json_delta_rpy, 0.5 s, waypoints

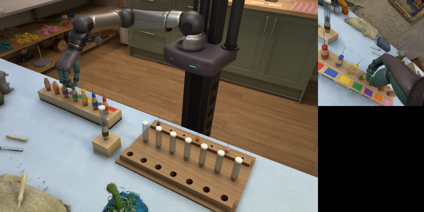R 593 -191 125, 4 5 -100, 99 16 5, 5, tips 15 36 124, 23 56 125, 6 55 125, -10 43 56, -22 42 51. Base. Camera 1062 639 666, -63 -52 -58, -64 77 1

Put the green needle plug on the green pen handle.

{"arm": {"position": {"x": 0.0, "y": 0.0, "z": -4.0}, "grip": 0.00, "thumb": {"thumb_x": 0.0, "thumb_y": 6.0, "thumb_z": -2.0}, "index": {"index_x": -0.5, "index_y": -3.5, "index_z": -1.5}, "middle": {"middle_x": 0.0, "middle_y": -2.5, "middle_z": -1.5}, "ring": {"ring_x": -0.2, "ring_y": -0.8, "ring_z": 0.5}, "little": {"little_x": 0.7, "little_y": -0.8, "little_z": 0.7}}, "base": {"forward": 0.1, "left": 0.2, "turn_left": 0.0}}
